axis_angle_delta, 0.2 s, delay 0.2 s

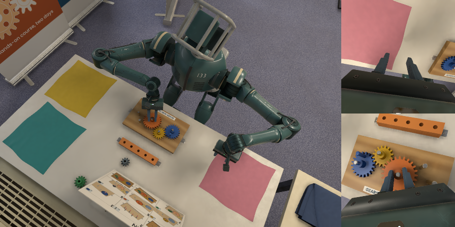R 366 -72 861, 47 26 -84, 48 -88 0, 24. L 388 333 945, 1 0 -100, 1 -100 0, 48. Base. Camera 763 208 1955, -39 -17 -90, -51 86 6

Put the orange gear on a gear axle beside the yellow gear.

right position: 0.1 0.1 -0.7; rotation: 0.54 -0.84 0.02 0.3; gripper: 0.1
left position: 0.0 0.0 0.0
